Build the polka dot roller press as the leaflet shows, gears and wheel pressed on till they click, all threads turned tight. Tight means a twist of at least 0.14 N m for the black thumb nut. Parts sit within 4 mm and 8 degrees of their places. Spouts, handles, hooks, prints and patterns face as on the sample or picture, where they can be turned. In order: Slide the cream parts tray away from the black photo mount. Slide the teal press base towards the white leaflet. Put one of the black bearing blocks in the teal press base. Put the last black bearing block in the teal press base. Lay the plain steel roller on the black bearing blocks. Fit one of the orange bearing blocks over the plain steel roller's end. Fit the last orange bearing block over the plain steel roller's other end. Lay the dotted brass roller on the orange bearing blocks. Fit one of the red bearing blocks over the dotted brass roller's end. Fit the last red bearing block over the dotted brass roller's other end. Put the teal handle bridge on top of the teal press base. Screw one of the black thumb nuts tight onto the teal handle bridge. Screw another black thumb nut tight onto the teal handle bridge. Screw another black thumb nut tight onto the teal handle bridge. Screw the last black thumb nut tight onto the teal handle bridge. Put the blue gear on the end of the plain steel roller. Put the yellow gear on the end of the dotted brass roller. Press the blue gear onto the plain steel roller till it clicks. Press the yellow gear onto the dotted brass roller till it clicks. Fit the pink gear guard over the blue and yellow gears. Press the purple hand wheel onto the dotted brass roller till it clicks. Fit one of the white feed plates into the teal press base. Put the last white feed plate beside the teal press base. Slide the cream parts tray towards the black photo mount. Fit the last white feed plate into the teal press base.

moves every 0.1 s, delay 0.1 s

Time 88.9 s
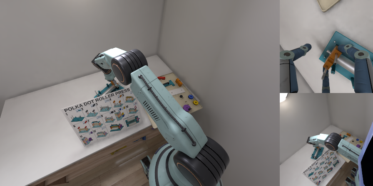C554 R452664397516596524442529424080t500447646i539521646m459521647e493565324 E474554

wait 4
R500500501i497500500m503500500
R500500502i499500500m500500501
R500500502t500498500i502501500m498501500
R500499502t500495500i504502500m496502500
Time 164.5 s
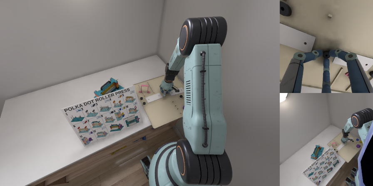C554 R551678378500600500402500481028t500477646i519511646m481511646e547542331 E474554

Rt500499501i504502502m497502501
Ri501501501
hold
hold
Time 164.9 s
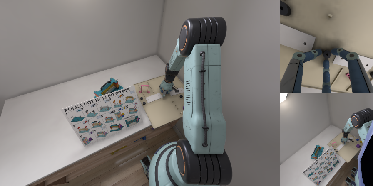C554 R551678378500600500402500481032t500477647i521512647m479512647e547542331 E474554

hold
hold
hold
Rt500502500i499499499m501499500
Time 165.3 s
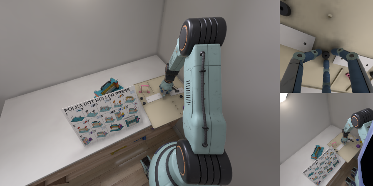C554 R551678378500600500402500481032t500477647i521512647m479512647e547542331 E474554

Rt500505501i496498501m503498501
Rt500506501i496498501
Rt500506500i496498500m504498500
Ri495497499m505497499
Rm505497499
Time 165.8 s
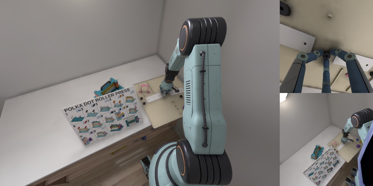C554 R551678378500600500402500481020t500484647i516510647m483510647e547542331 E474554

Ri497498499
Rt500501499i495497498m505497499
Rt500502498i493496497m506497498
Rt500503498i492496497m507497498
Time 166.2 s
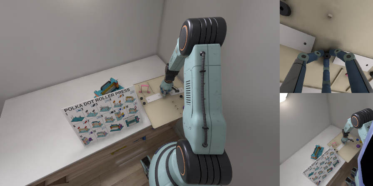C554 R551678378500600500402500481018t500484647i515508647m485508648e547542331 E474554

Rt500504498i492497496m508497497
Rt500505498i491497496m509497496
Ri491498496
hold
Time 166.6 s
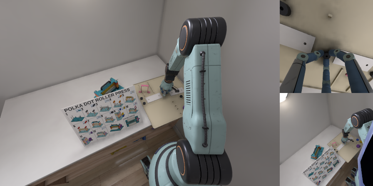C554 R551678378500600500402500481017t500484646i514508647m485508648e547542331 E474554

R500497500
R498492500500499500500
R493482501500495500500
R487472502500490500500
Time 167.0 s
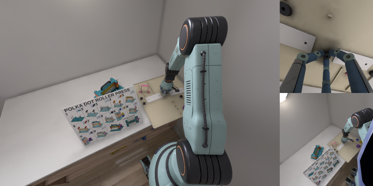C554 R550676378500600500402500479017t500484646i514508647m485508648e546539329 E474554

R478465504500484500500
R467461507500480501500
R457463509499478501500
R452468510499477500500
